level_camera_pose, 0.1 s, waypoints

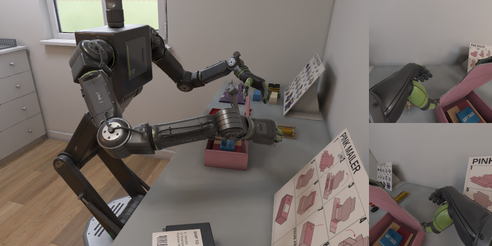R 238 407 792, 12 65 75, 99 -10 -8, 64, tips 12 7 124, 21 85 125, 4 86 125, -12 86 122, -26 84 111. L 301 406 1117, -17 64 -75, -95 9 29, 63, tips 12 -7 124, 21 -85 126, 4 -85 125, -12 -86 122, -28 -89 109. Base. Camera 590, 0 42 91, 100 1 0
R560602448512565575599490492064t500500500i500500500m500500500r500500500l500500500 L575602529483564425405509529063t500500500i500500500m500500500r500500500l500500500 B500500500

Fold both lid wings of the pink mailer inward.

R556602454512565575599491492060t511504501i500501500l499503498 L569602525483563425405509529061t509498501i500499500l500499499 B500500499
